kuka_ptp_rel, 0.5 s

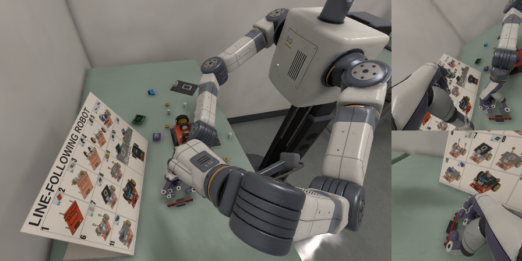R joints 64 -11 -85 57 30 -45 95, 600 275 34, -1 57 -82, 100 2 0, 17, tips 17 24 105, 17 69 106, 6 44 72, -10 40 64, -21 39 57. L joints 54 44 -9 77 96 -98 -48, 587 331 287, 13 -31 -94, -36 87 -34, 71, tips 15 13 123, 15 -103 125, 6 -43 75, -10 -40 66, -21 -39 59. Torso joints 721. Base. Camera 646 549 657, -20 -65 -73, -97 25 4

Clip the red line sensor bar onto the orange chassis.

R: PTP_REL {A1 -0.15, A2 -0.37, A3 -0.14, A4 -0.76, A5 -0.04, A6 0.41, A7 -0.09}
R: GRIP(23.4)
L: PTP_REL {A1 -0.14, A2 0.03, A3 0.07, A4 0.07, A5 0.05, A6 0.03, A7 -0.01}
L: GRIP(70.9)
